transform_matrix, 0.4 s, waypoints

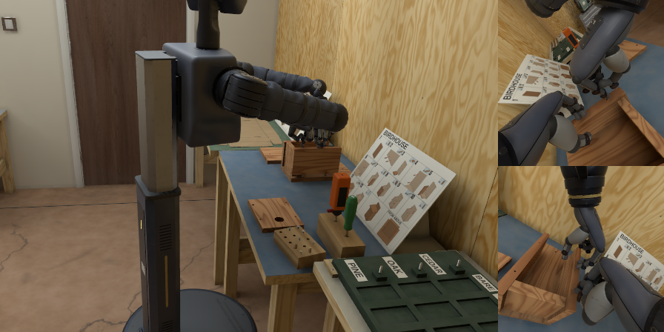R 481 67 158, 17 -2 -99, 90 -41 16, 0, tips 21 44 80, 18 46 124, 6 44 74, -10 40 66, -23 38 59. L 561 74 157, 1 -1 -100, 25 97 0, 30, tips 15 -24 125, 24 -69 125, 7 -70 126, -10 -40 66, -22 -39 59. Base. Camera -448 -1228 723, 44 81 -39, 89 -45 6
right matrix: 0.403 0.900 0.168 0.481 0.914 -0.406 -0.023 0.067 0.048 0.162 -0.986 0.158; gripper: 0.000; thumb: 0.021 0.044 0.080; index: 0.018 0.046 0.124; middle: 0.006 0.044 0.074; ring: -0.010 0.040 0.066; little: -0.023 0.038 0.059
left matrix: -0.969 0.248 0.014 0.561 0.248 0.969 -0.006 0.074 -0.015 -0.003 -1.000 0.157; gripper: 0.030; thumb: 0.015 -0.024 0.125; index: 0.024 -0.069 0.125; middle: 0.007 -0.070 0.126; ring: -0.010 -0.040 0.066; little: -0.022 -0.039 0.059
base: 0.000 0.000 0.000

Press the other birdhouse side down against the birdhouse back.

right matrix: 0.403 0.900 0.167 0.481 0.914 -0.405 -0.022 0.067 0.048 0.161 -0.986 0.139; thumb: 0.022 0.044 0.081; index: 0.018 0.048 0.125
left matrix: -0.969 0.248 0.012 0.561 0.248 0.969 -0.002 0.074 -0.013 0.001 -1.000 0.138; thumb: 0.016 -0.024 0.125; index: 0.024 -0.069 0.126; little: -0.021 -0.040 0.059
